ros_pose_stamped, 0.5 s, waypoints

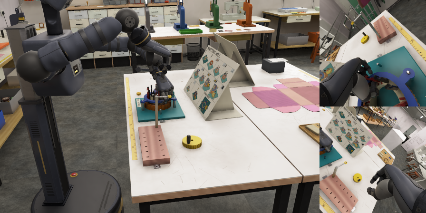R 546 -374 318, 0 0 -100, 91 42 0, 4, tips 15 33 125, 16 61 125, 6 43 74, -10 40 66, -21 39 59. L 540 -5 49, 2 3 -100, -43 90 2, 11, tips 17 -28 106, 17 -66 107, 7 -44 72, -10 -40 63, -22 -39 56. Base. Camera 597 -1322 629, -5 91 -41, 100 4 -3
right_pose: {position: {x: 0.5459, y: -0.3744, z: 0.3183}, orientation: {x: 0.537, y: 0.843, z: -0.001, w: 0.001}}
right_gripper: {position: 0.0041}
right_thumb: {thumb_x: 0.0150, thumb_y: 0.0329, thumb_z: 0.1247}
right_index: {index_x: 0.0157, index_y: 0.0608, index_z: 0.1255}
right_middle: {middle_x: 0.0064, middle_y: 0.0433, middle_z: 0.0740}
right_ring: {ring_x: -0.0101, ring_y: 0.0402, ring_z: 0.0658}
right_little: {little_x: -0.0212, little_y: 0.0395, little_z: 0.0593}
left_pose: {position: {x: 0.5399, y: -0.0051, z: 0.0492}, orientation: {x: -0.218, y: 0.976, z: 0.012, w: 0.011}}
left_gripper: {position: 0.0114}
left_thumb: {thumb_x: 0.0173, thumb_y: -0.0282, thumb_z: 0.1062}
left_index: {index_x: 0.0174, index_y: -0.0656, index_z: 0.1074}
left_middle: {middle_x: 0.0066, middle_y: -0.0437, middle_z: 0.0722}
left_ring: {ring_x: -0.0101, ring_y: -0.0403, ring_z: 0.0625}
left_little: {little_x: -0.0220, little_y: -0.0393, little_z: 0.0561}
base: {forward: 0.0000, left: 0.0000, turn_left: 0.000}

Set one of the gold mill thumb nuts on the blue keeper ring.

right_pose: {position: {x: 0.5458, y: -0.3742, z: 0.3184}, orientation: {x: 0.537, y: 0.843, z: -0.001, w: 0.001}}
right_gripper: {position: 0.0043}
right_thumb: {thumb_x: 0.0150, thumb_y: 0.0323, thumb_z: 0.1248}
right_index: {index_x: 0.0150, index_y: 0.0612, index_z: 0.1255}
right_middle: {middle_x: 0.0064, middle_y: 0.0432, middle_z: 0.0740}
right_ring: {ring_x: -0.0102, ring_y: 0.0408, ring_z: 0.0650}
right_little: {little_x: -0.0215, little_y: 0.0396, little_z: 0.0587}
left_pose: {position: {x: 0.5404, y: -0.0053, z: 0.0882}, orientation: {x: -0.218, y: 0.976, z: 0.012, w: 0.011}}
left_gripper: {position: 0.0112}
left_thumb: {thumb_x: 0.0167, thumb_y: -0.0281, thumb_z: 0.1062}
left_index: {index_x: 0.0174, index_y: -0.0656, index_z: 0.1073}
left_middle: {middle_x: 0.0066, middle_y: -0.0439, middle_z: 0.0742}
left_ring: {ring_x: -0.0101, ring_y: -0.0403, ring_z: 0.0650}
left_little: {little_x: -0.0218, little_y: -0.0394, little_z: 0.0592}
